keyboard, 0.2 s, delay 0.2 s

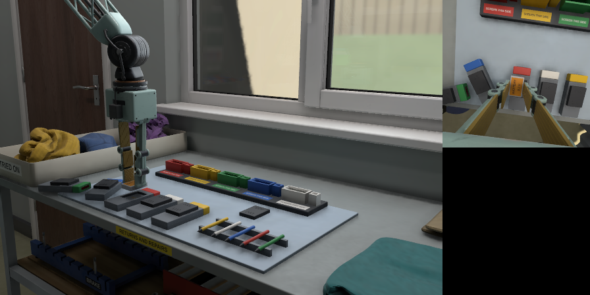R -240 362 1251, 0 100 1, 76 1 -65, 38. Base. Camera 439, 0 22 98, 100 0 0

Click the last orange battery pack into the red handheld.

> f3 s2 x13
